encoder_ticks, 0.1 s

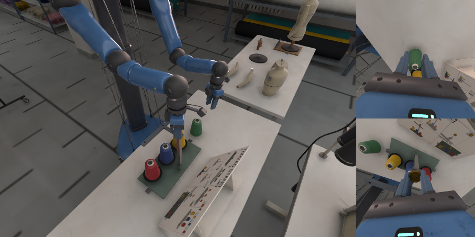R joints -14 57 47 0 -103 140, 704 -57 309, 1 1 -100, 81 -58 0, 27. L joints 7 22 86 5 -110 -101, 558 255 183, -1 -9 -100, 100 -9 0, 34. Torso joints 759. Base. Camera 1089 -301 884, -57 36 -74, 55 84 -1
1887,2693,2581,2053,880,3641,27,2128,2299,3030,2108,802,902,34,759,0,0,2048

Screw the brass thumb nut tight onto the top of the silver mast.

1887,2697,2571,2051,879,3908,40,2128,2299,3029,2108,802,902,34,759,0,0,2048
